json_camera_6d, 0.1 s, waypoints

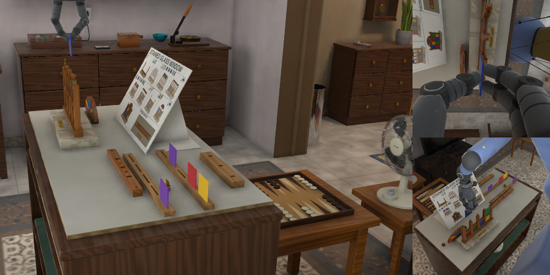R -467 -353 1727, -7 94 32, -93 6 -37, 0, tips 0 -11 176, 15 11 178, -15 10 178. Base. Camera 610, 4 -94 -34
{"arm": {"position": [-0.467, -0.353, 1.727], "rotation": [0.371, 0.323, -0.871, -0.926, 0.057, -0.374], "gripper": 0.000, "thumb": [0.000, -0.011, 0.176], "index": [0.015, 0.011, 0.178], "middle": [-0.015, 0.010, 0.178]}, "base": [0.000, 0.000, 0.000]}

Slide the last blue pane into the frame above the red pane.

{"arm": {"position": [-0.489, -0.351, 1.753], "rotation": [0.388, 0.328, -0.861, -0.918, 0.058, -0.392], "gripper": 0.000, "thumb": [0.000, -0.003, 0.173], "index": [0.015, 0.006, 0.176], "middle": [-0.015, 0.004, 0.176]}, "base": [0.000, 0.001, 0.000]}
